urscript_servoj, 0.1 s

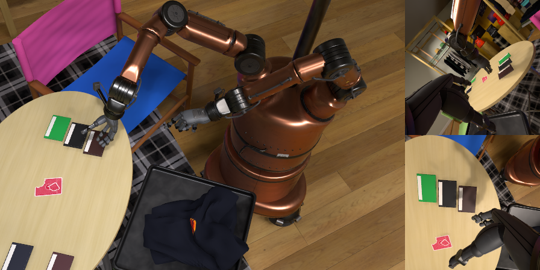R joints 77 42 67 85 104 -58 44, 481 -576 933, 67 -58 -47, -36 31 -88, 81, tips 13 -10 103, 18 86 105, 4 90 105, -11 90 102. L joints -47 45 5 101 13 -11 -30, 388 -307 984, 21 -35 -91, -46 79 -41, 61, tips 12 11 103, 13 -89 104, 6 -36 63, -8 -34 56. Torso joints 24. Camera 1209 -96 2262, -54 -9 -84, -29 95 8
servoj([1.3419, 0.7250, 1.1769, 1.4840, 1.8146, -1.0199, 0.7724]) # right
rq_move(0) # right
set_thumb([0.013, -0.010, 0.103]) # right
set_index([0.018, 0.086, 0.105]) # right
set_middle([0.004, 0.090, 0.105]) # right
set_ring([-0.011, 0.090, 0.102]) # right
servoj([-0.8120, 0.7805, 0.0907, 1.7707, 0.2240, -0.1850, -0.5306]) # left
rq_move(62) # left
set_thumb([0.012, 0.011, 0.103]) # left
set_index([0.013, -0.089, 0.104]) # left
set_middle([0.006, -0.036, 0.063]) # left
set_ring([-0.008, -0.034, 0.056]) # left
set_torso([0.024])

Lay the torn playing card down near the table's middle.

servoj([1.4171, 0.6493, 1.2149, 1.5894, 1.8462, -1.0001, 0.8023]) # right
set_thumb([0.013, -0.011, 0.103]) # right
set_index([0.018, 0.089, 0.104]) # right
set_ring([-0.010, 0.090, 0.102]) # right
servoj([-0.8131, 0.7820, 0.0895, 1.7687, 0.2246, -0.1842, -0.5307]) # left
rq_move(63) # left
set_thumb([0.012, 0.010, 0.104]) # left
set_index([0.012, -0.089, 0.104]) # left
set_middle([0.006, -0.036, 0.062]) # left
set_ring([-0.008, -0.034, 0.055]) # left
